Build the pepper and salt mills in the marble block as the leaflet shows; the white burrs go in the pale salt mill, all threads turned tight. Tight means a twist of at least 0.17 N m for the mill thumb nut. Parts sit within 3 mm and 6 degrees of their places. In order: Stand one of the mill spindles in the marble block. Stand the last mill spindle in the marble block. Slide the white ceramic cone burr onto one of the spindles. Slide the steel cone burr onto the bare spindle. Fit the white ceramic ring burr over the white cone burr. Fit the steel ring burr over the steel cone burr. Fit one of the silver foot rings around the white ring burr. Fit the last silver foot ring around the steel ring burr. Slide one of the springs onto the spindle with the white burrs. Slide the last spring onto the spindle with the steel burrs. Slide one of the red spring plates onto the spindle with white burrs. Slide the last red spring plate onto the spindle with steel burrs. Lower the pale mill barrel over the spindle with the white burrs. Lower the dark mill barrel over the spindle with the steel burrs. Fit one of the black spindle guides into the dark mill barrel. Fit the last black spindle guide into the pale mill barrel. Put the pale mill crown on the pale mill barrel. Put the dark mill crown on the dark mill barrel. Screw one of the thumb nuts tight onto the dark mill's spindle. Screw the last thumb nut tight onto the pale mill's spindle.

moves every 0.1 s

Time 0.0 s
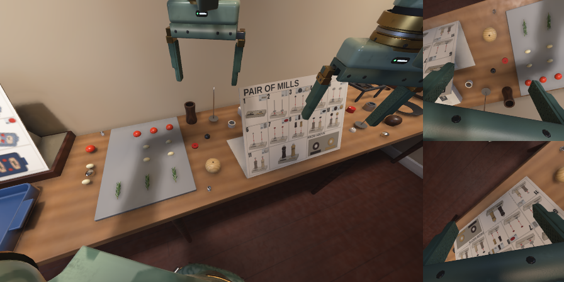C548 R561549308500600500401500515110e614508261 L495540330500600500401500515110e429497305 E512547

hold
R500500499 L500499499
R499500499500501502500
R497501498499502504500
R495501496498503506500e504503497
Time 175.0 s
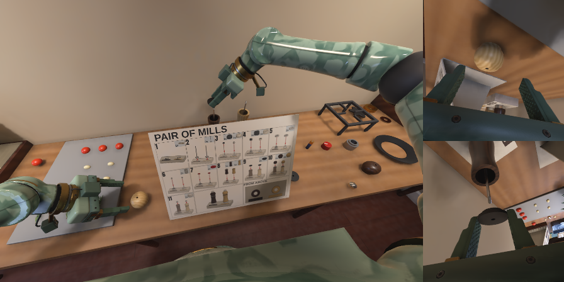C551 R499582360441580508487500401040e590535313 L429622288551580532448499585081e363551216 E491551

L497514489500498500500
L498507495
hold
hold
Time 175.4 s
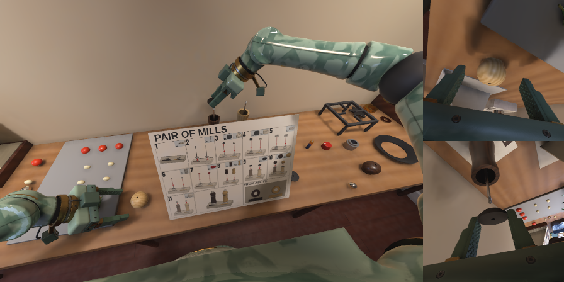C551 R499582360441580508487500401040e590535313 L428626285551580533447499585081e363550214 E491551

hold
hold
L500500500500499500500
L500500501
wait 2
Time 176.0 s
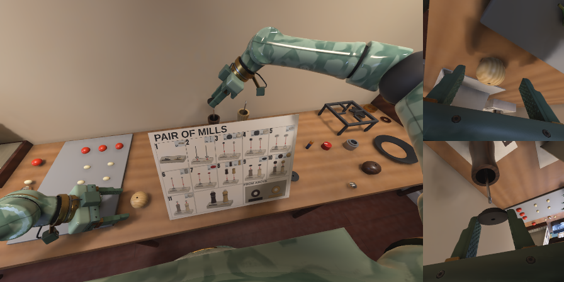C551 R499582360441580508487500401040e590535313 L428626285551580533446499584081e363551214 E491551

hold
R501503500
R501507500
R502509500
R502508500
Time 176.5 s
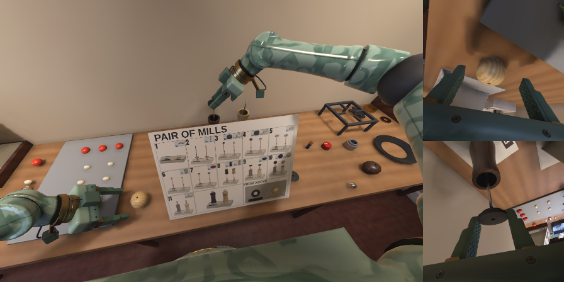C551 R499585360441580508487500401040e590536313 L428626285551580533446499584081e363551215 E491551

R501507499
R500505499
hold
R500500500
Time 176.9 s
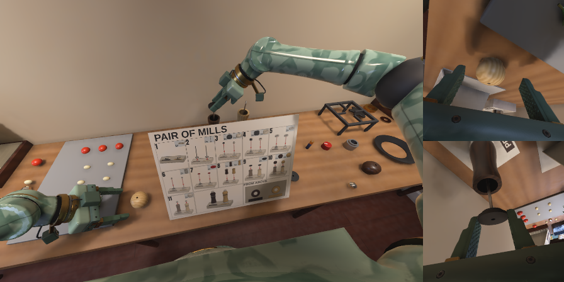C551 R500587360441580508487500401040e590538313 L428626285551580533446499584081e363551215 E491551

hold
hold
R500506500
R500514500
R500523500
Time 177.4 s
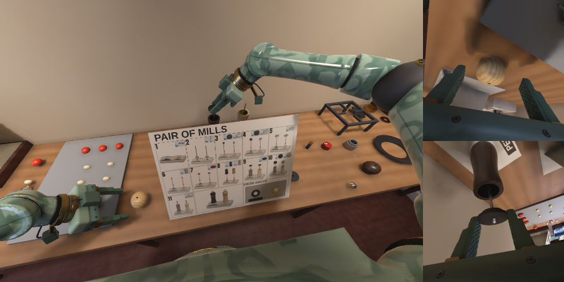C551 R500592361441580508487500401040e590539313 L428626286551580533446499584081e363551215 E491551

R501528500
R501524500
R500515499e498505501
R500506499
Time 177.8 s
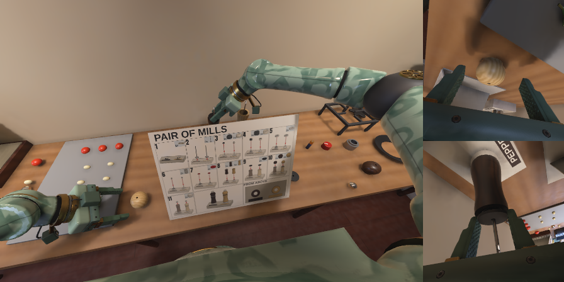C551 R500600360441580508487500401040e589544313 L428626285551580533446499584081e363551214 E491551

hold
R500500500
hold
R500500500500500500520
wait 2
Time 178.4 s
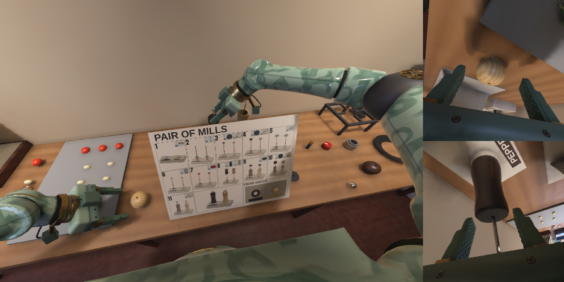C551 R500601360441580508487500401060e589544313 L428626285551580533446499584081e363551215 E491551

hold
R501499499
R506497499
R512494498
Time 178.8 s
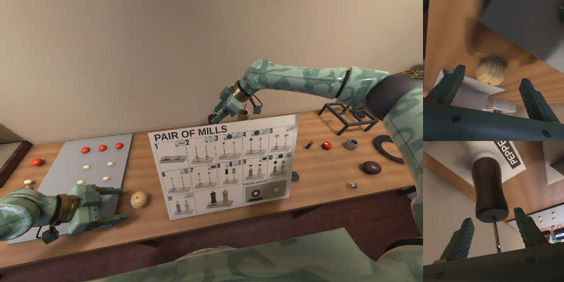C551 R501600360441580508487500401060e590544313 L428626285551580533446499584081e363551214 E491551

R519490497
R524486495500500500509
R524481493
R522475491
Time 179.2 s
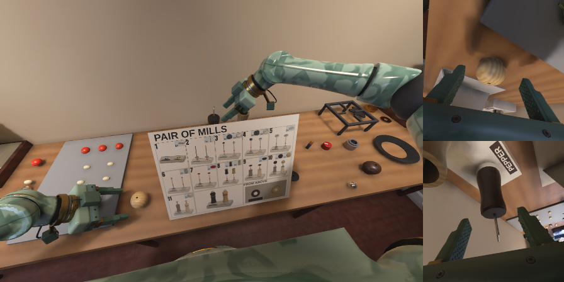C551 R511593358441580508487501401069e598541309 L428626285551580533446499584081e363551214 E491551

R524467489
R527462486
R530460483e526482479
R531461482e525482477
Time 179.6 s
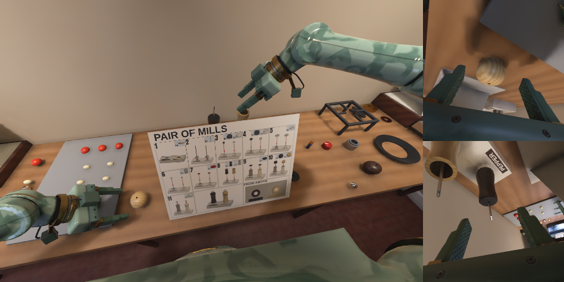C551 R523576352441580509486501401069e609534301 L428626285551580533446500584081e363550214 E491551

R532463481499500500500
R533466481499501500500
R534477480499501500500 L501501499
R535485480499501500500
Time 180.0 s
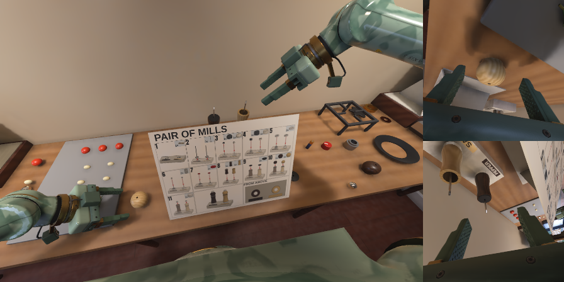C551 R538564344441580510485501401069e620531290 L428626285551580533446499584081e363551215 E491551

R539495479499501500500
R542504478500501500500
R544513479500501500500
R543521480
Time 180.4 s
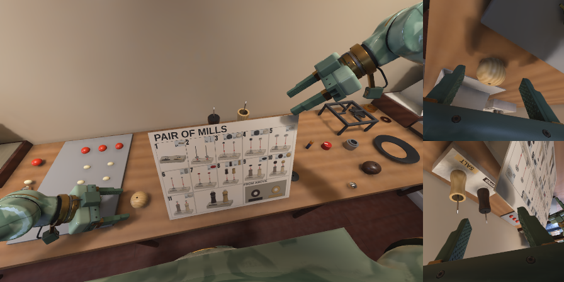C551 R556567336441580511482501402069e630535274 L428626285551580533446499584081e363551215 E491551

R539529481499501500500
R534535481
R529539482
R524543484500501499500
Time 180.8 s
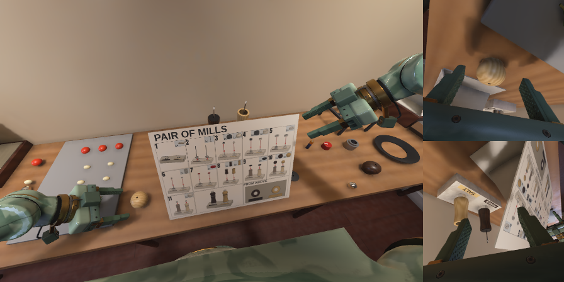C551 R570583328441580511482500402069e635539258 L428626285551580533446499584081e363551215 E491551

R520546485
R517547485500501500500e502506482
R515547485e502506486 Le500501500
R514548486500501500500e500504491
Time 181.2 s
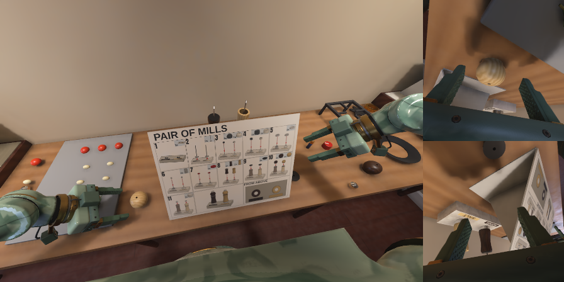C551 R578603321441580512481500402069e637541250 L428626285551580533446499584081e363550214 E491551

R514548487500501499500e499501496
R513548486e499502500
R511545488500501499500e499502503
R510540489500502500500
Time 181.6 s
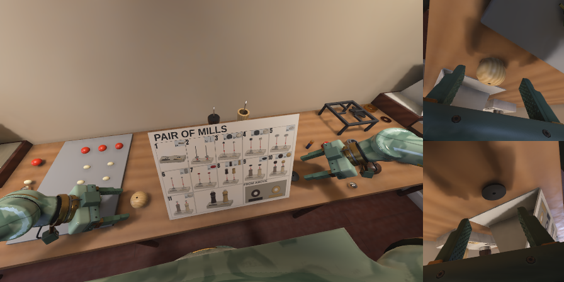C551 R583624316441580513479500402069e637542251 L428626285551580533446499584081e363551214 E491551

R508529492
R505517495
R502507498
hold
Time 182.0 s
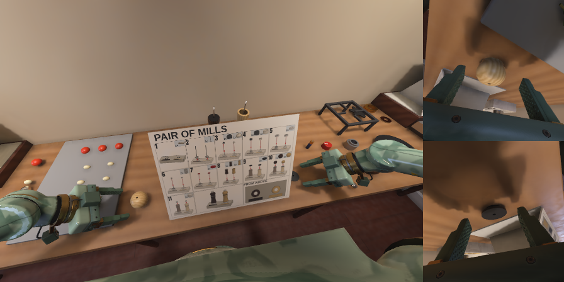C551 R585631314441580513479500402069e637543253 L429626285551580533446499584081e363551214 E491551

R500500500
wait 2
R499500500500498499500
R497502502500496499489
R490507503500497500500
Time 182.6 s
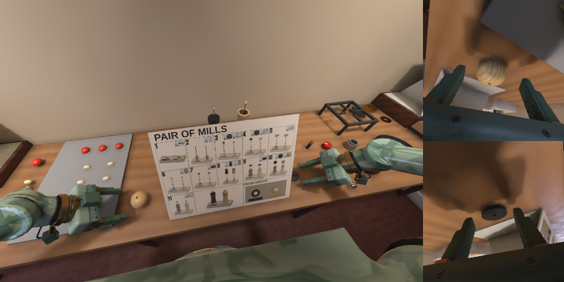C551 R583632315441580511482500402058e636543254 L428626285551580533446499584081e363551215 E491551

R484511503
R484510503500499500500
R488507502
R494504501
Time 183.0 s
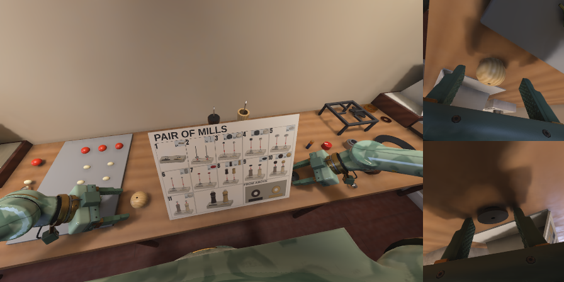C551 R577636316441580510483500401058e635544261 L428626285551580533446499584081e363551214 E491551

hold
hold
R500500499500500500460
R500500500500500500460
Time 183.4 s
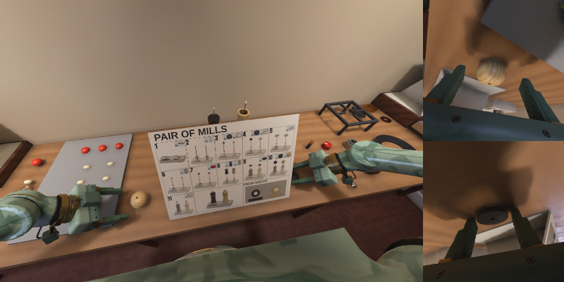C551 R577636315441580510483500401040e635544262 L428626285551580533446499584081e363551214 E491551

R500500500500500500460
R500499500500500500490
R500499500500500500490
R500499500500500500490
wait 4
R500493500
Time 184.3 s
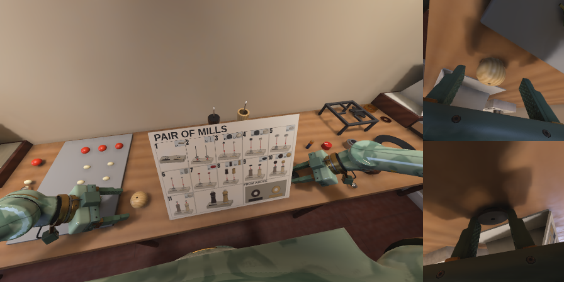C551 R577636316441580510483500401040e635544262 L428626285551580533446499584081e363551214 E491551

R500485500
R500476501
R499469504
R498465511
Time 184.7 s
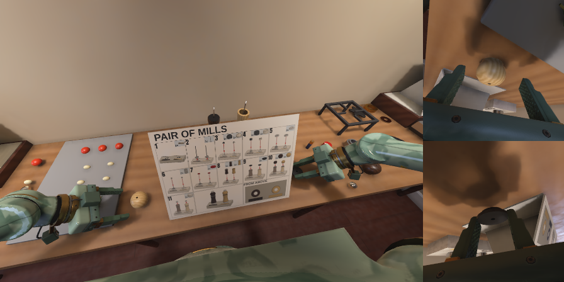C551 R577628316441580510483500401040e636543256 L428626285551580533446499584081e363551214 E491551

R497463519
R497459526
R497457529
R496456531500501501500
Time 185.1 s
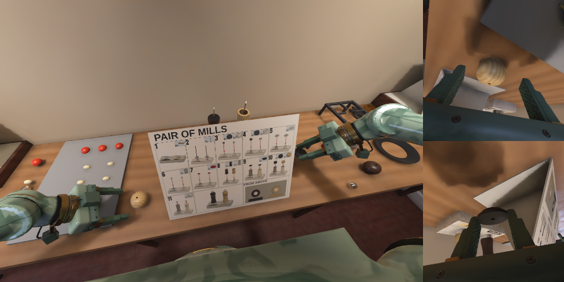C551 R576609327441580510483500401040e635542258 L428626285551580533446499584081e363551214 E491551

R495456532
R492458534500502500500
R489461536500504500500
R484466535500505500500
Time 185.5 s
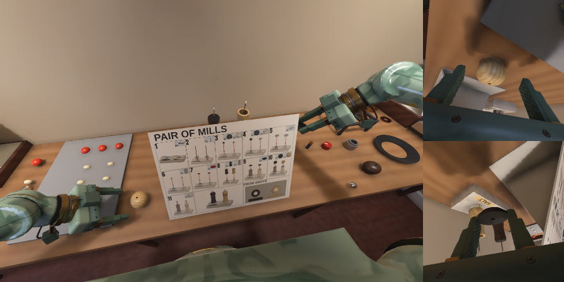C551 R573591342441580512479500402040e632539269 L428626285551580533446499584081e363551214 E491551

R478470533501505500500
R469476530501506500500e486489530
R461482528501507500500e483486531
R456488526501507500500
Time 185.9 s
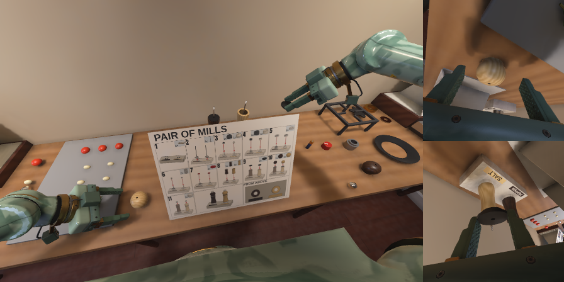C551 R560580356443580518471500404040e626535282 L428626285551580533446499584081e363551214 E491551

R453493525500507500500
R452498523500507500500
R454501522501506500500
R462502517501505500500
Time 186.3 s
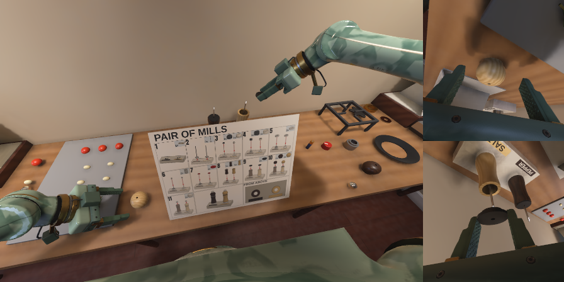C551 R539579366445580523462500408040e614531296 L428626285551580533446499584081e363551214 E491551

R472503512501504501500
R484507507
R492509504500501500500
R498506501
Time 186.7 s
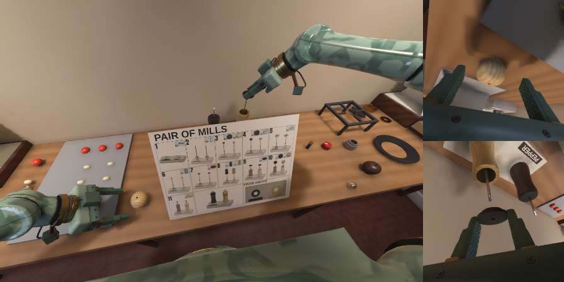C551 R530581370445580525458500409040e608531302 L428626285551580533446499584081e363551214 E491551

hold
R500501499
hold
hold
